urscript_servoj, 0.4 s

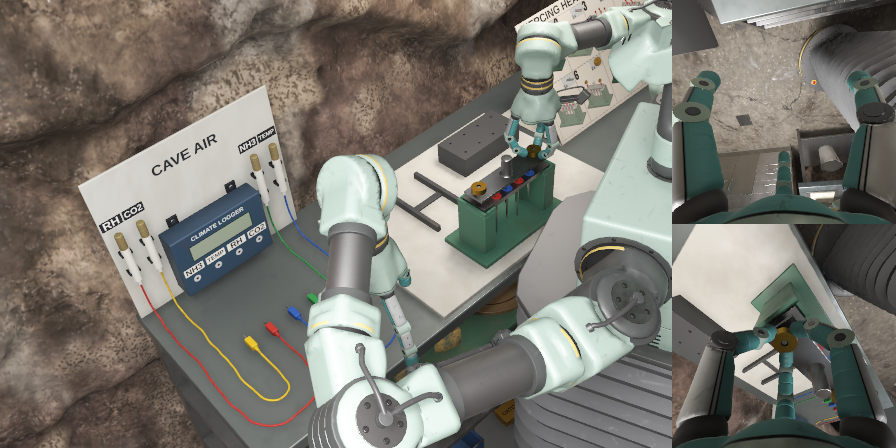R joints 63 75 -55 135 -133 126 104, 327 -346 167, 0 0 -100, -1 100 0, 22, tips 0 -18 145, 18 6 145, -16 12 144. L joints 122 64 -87 127 -109 135 -73, 324 299 346, 0 0 -100, 0 -100 0, 142, tips 0 82 147, 71 -41 147, -71 -41 147. Torso joints 427. Base. Camera -70 863 1159, 45 -59 -67, -86 -50 -14
servoj([1.0990, 1.3031, -0.9674, 2.3610, -2.3282, 2.1912, 1.8159]) # right
rq_move(216) # right
set_thumb([0.000, -0.018, 0.145]) # right
set_index([0.018, 0.006, 0.145]) # right
set_middle([-0.016, 0.012, 0.144]) # right
servoj([2.1272, 1.1221, -1.5141, 2.2171, -1.9050, 2.3550, -1.2675]) # left
rq_move(0) # left
set_thumb([0.000, 0.082, 0.147]) # left
set_index([0.071, -0.041, 0.147]) # left
set_middle([-0.071, -0.041, 0.147]) # left
set_torso([0.427])
set_base([0.000, 0.000, 0.0000])

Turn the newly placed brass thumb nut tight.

servoj([1.1058, 1.3022, -0.9639, 2.3612, -2.3259, 2.2010, 1.8236]) # right
rq_move(228) # right
set_thumb([0.000, -0.019, 0.145]) # right
set_index([0.019, 0.006, 0.145]) # right
set_middle([-0.017, 0.012, 0.144]) # right
set_base([0.000, 0.000, 0.0002])
